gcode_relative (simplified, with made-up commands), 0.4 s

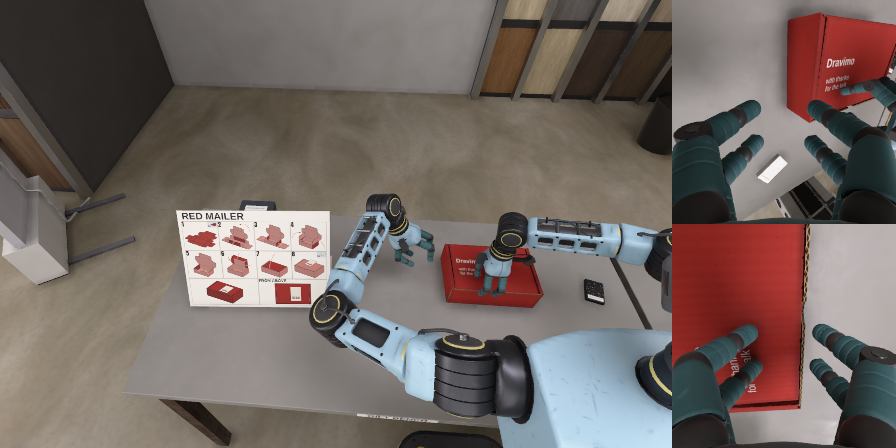R 454 28 92, -4 0 -100, -100 3 4, 47, tips 19 -30 130, 19 33 131, -19 33 131, -19 -29 131. L 498 221 148, -2 -53 -85, -2 -85 53, 40, tips 19 28 131, 19 -28 131, -19 -28 131, -19 28 131. Base. Camera -126 409 986, 66 5 -75, 7 -100 -1

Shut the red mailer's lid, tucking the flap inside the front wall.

T1 G91 G1 X-0.4 Y-0.1 Z-0.5 A0.0 B0.0 C0.0 S50.5
T1 M100 (thumb) -0.2 -2.9 0.2
T1 M100 (ring) 0.0 -4.3 0.4
T2 G91 G1 X-0.1 Y-0.3 Z0.1
